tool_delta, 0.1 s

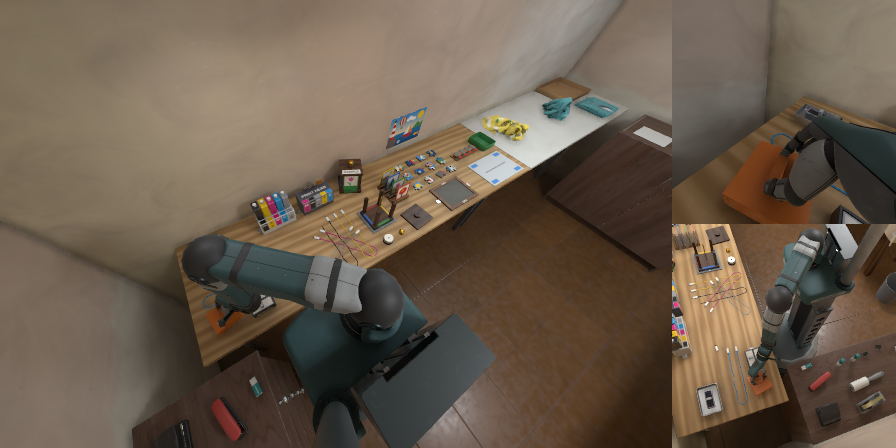R -455 942 200, -38 85 -36, -69 0 72, 22, tips 15 22 124, 15 73 125, 6 44 67. Base. Camera 1016, 0 83 55, 100 0 0

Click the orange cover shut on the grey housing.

R505495459499500502485t505545480i508454478m500500498 B500500500
